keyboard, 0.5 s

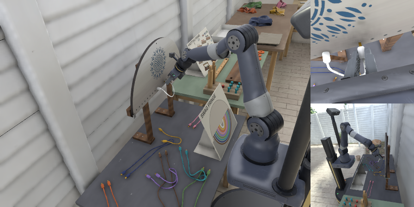R 5 701 1208, -54 79 30, 49 1 87, 13. Base. Camera 1040, -6 57 82, 99 10 0

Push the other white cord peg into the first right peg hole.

> a7 w4 x13
